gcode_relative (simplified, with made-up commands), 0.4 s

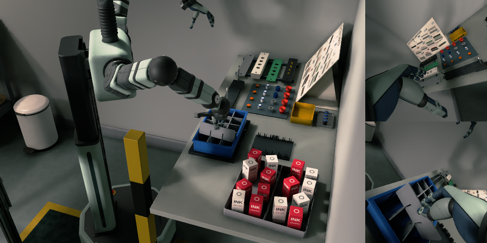R 427 -252 116, -3 8 -100, 30 95 7, 0, tips 13 33 105, 18 45 106, 3 42 105, -11 40 102. L 469 226 344, 0 0 -100, -100 0 0, 81, tips 13 10 103, 18 -89 104, 3 -89 105, -11 -90 102. Base. Camera 114 -1518 1076, 11 80 -58, 99 -16 -3

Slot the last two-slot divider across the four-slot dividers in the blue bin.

T1 G91 G1 X-3.3 Y1.8 Z-7.1 A-1.8 B-2.9 C0.1 S0.6
T1 M100 (ring) 0.0 1.1 0.9
T2 G91 G1 X-0.1 Y0.3 Z0.0
